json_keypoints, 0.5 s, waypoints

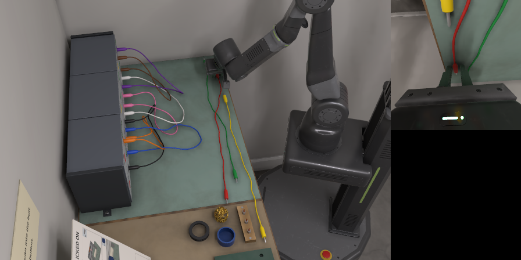R 463 -127 17, 21 -45 -87, 91 42 0, 21. Base. Camera 263 1071 1130, 15 -63 -77, -97 -22 -1
{"arm": {"points": [437.9, -72.4, 120.5, 444.5, -135.5, 16.6, 481.3, -118.4, 16.5]}, "base": [0.0, 0.0, 0.000]}

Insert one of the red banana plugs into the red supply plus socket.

{"arm": {"points": [437.2, -72.7, 119.1, 453.1, -131.4, 15.2, 471.2, -123.0, 15.1]}}
